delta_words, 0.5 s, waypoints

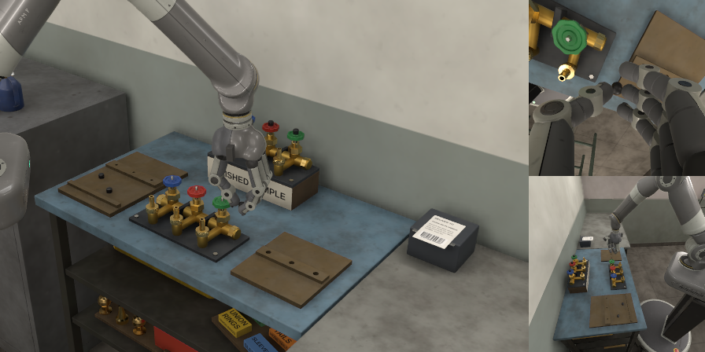R -33 770 1318, 5 100 -1, 96 -5 -26, 10, tips 0 -17 175, 30 11 177, 0 16 178, -30 12 177. Base. Camera 917, 1 48 88, 100 -2 0

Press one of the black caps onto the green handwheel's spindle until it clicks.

R left 45 down 7 away 68 tipaway 0 close 10t500503499i500500500m500496499r500500500 B500500500
